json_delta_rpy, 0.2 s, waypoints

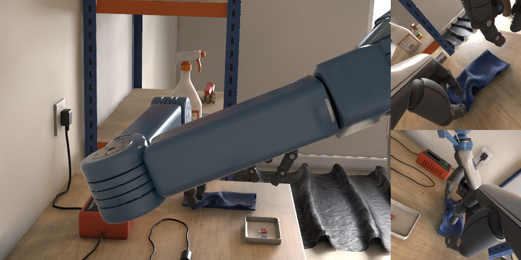R 558 24 92, 11 9 -99, 76 63 14, 12, tips 22 43 177, 30 90 178, 1 62 106, -15 57 94, -30 56 85. L 682 148 32, 3 -6 -100, -55 83 -7, 7, tips 21 -45 177, 30 -86 178, 1 -62 106, -14 -58 94, -30 -55 85. Camera -475 1171 589, 73 -64 -24, -66 -75 3

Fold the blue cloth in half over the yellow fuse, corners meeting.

{"right": {"position": {"x": 0.0, "y": 0.2, "z": 0.2}, "rotation": {"roll": 0.4, "pitch": 0.2, "yaw": -0.3}, "thumb": {"thumb_x": 0.0, "thumb_y": -0.7, "thumb_z": -0.3}, "index": {"index_x": -0.7, "index_y": 0.7, "index_z": 0.0}, "middle": {"middle_x": 0.2, "middle_y": -0.4, "middle_z": -0.1}, "ring": {"ring_x": -0.1, "ring_y": 0.1, "ring_z": -0.1}, "little": {"little_x": 0.2, "little_y": 0.1, "little_z": -0.4}}, "left": {"position": {"x": 0.4, "y": 0.1, "z": -2.2}, "rotation": {"roll": 0.3, "pitch": 0.2, "yaw": -0.3}, "grip": 0.06, "thumb": {"thumb_x": -0.4, "thumb_y": -0.2, "thumb_z": 0.0}, "index": {"index_x": -1.4, "index_y": -1.7, "index_z": 0.7}, "middle": {"middle_x": -0.2, "middle_y": 0.2, "middle_z": -1.0}, "ring": {"ring_x": 0.1, "ring_y": 0.9, "ring_z": -0.9}, "little": {"little_x": 0.4, "little_y": 0.1, "little_z": 0.0}}}
